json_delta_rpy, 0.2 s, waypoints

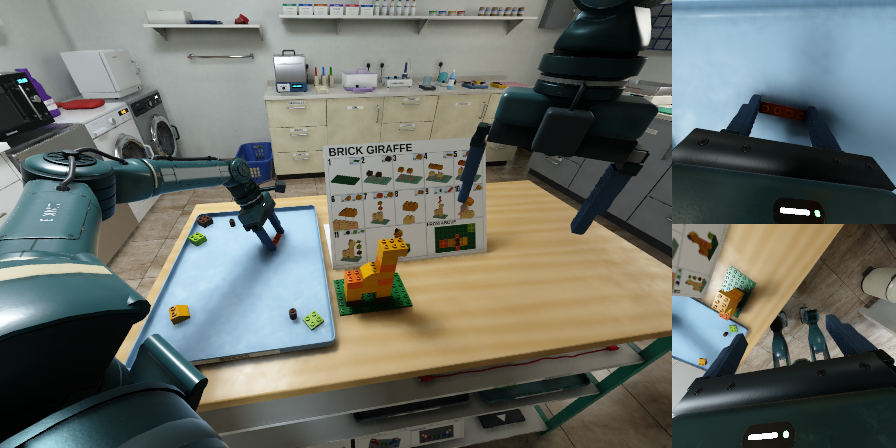R 444 6 315, 0 0 -100, 0 -100 0, 110. L 486 493 19, 15 -33 -93, -91 -42 0, 63. Base. Camera 103 47 483, 68 43 -59, 54 -84 0

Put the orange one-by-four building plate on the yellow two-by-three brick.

{"right": {"position": {"x": 0.0, "y": -0.1, "z": 0.0}}, "left": {"position": {"x": -1.0, "y": -7.8, "z": 15.0}, "rotation": {"roll": 0.0, "pitch": 0.0, "yaw": 0.1}, "grip": 0.48}, "base": {"forward": -0.1, "left": 0.0, "turn_left": 0.0}}
